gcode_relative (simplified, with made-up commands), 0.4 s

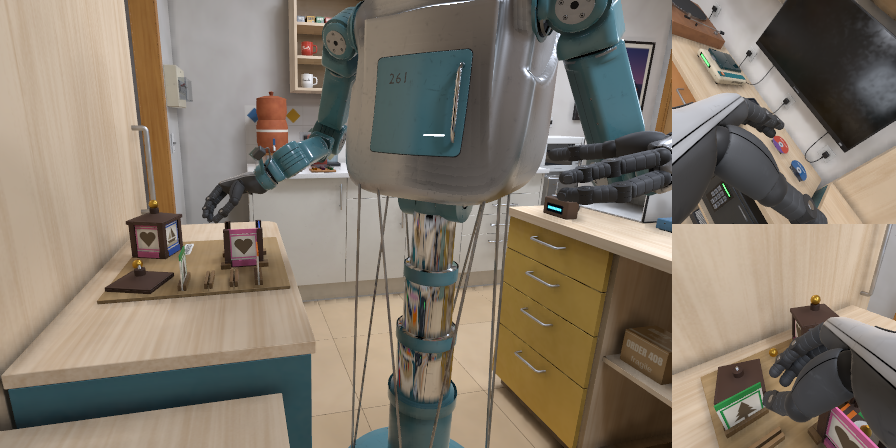R 319 -395 157, 69 -3 -72, 0 -100 3, 15, tips 15 32 124, 24 62 125, 7 62 125. L 327 307 326, 29 -95 -15, -94 -31 16, 96, tips 15 12 123, 21 -106 124, 4 -106 125. Base. Camera 834 395 375, -75 -62 -25, -64 77 1

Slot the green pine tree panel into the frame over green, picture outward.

T1 G91 G1 X37.6 Y-10.5 Z-15.2 A-1.4 B-1.9 C23.9 S15.7
